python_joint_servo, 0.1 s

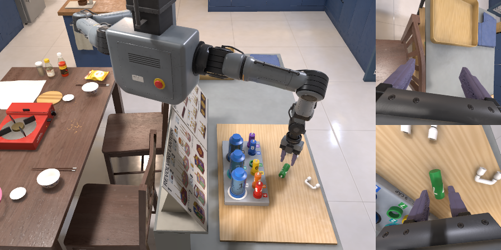R joints 56 87 -111 97 -40 -6 -75, 204 -554 92, -10 1 -99, -13 -99 1, 41. L joints 76 63 -86 96 -48 -12 -46, 609 327 329, 52 -22 -83, 19 -91 36, 94. Torso joints 606. Base. Camera -1018 -620 1304, 68 33 -65, 42 -91 -2
right.servo_j([0.970, 1.510, -1.943, 1.688, -0.706, -0.112, -1.307])
right.gripper.move(0.041)
left.servo_j([1.326, 1.095, -1.499, 1.681, -0.834, -0.206, -0.799])
left.gripper.move(0.094)
torso.move(0.606)
base.move(0.000, 0.000, 0.000)

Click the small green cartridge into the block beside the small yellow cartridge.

right.servo_j([0.873, 1.655, -2.018, 1.841, -0.328, -0.210, -1.402])
right.gripper.move(0.046)
left.servo_j([1.327, 1.094, -1.499, 1.680, -0.834, -0.207, -0.799])
